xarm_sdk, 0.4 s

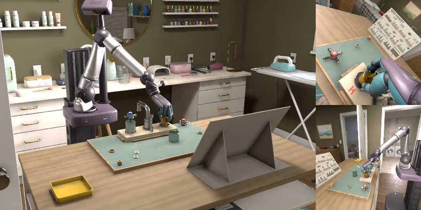R 487 307 89, -1 -1 -100, 93 38 -1, 29, tips 15 24 124, 23 68 125, 5 67 125, -10 42 56, -22 42 51. Base. Camera 2002 -532 674, -85 45 -28, 46 89 1
arm.set_servo_cartesian([487.1, 306.7, 89.1, -179.5, 0.1, 112.1])
arm.set_gripper_position(255)
arm.move_thumb(15.1, 23.8, 123.9)
arm.move_index(22.9, 68.5, 125.0)
arm.move_middle(4.8, 66.8, 124.8)
arm.move_ring(-10.4, 42.0, 56.0)
arm.move_little(-22.0, 41.8, 51.0)
base.move(0.0, 0.0, 0.0)

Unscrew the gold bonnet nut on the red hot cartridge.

arm.set_servo_cartesian([485.4, 307.6, 88.2, -179.7, 0.0, 147.4])
arm.set_gripper_position(123)
arm.move_thumb(18.1, 55.9, 112.1)
arm.move_index(21.1, 49.7, 119.0)
arm.move_middle(5.1, 50.1, 118.0)
arm.move_ring(-10.6, 42.3, 55.7)
arm.move_little(-21.6, 41.8, 50.9)
base.move(-0.3, 0.1, 0.0)
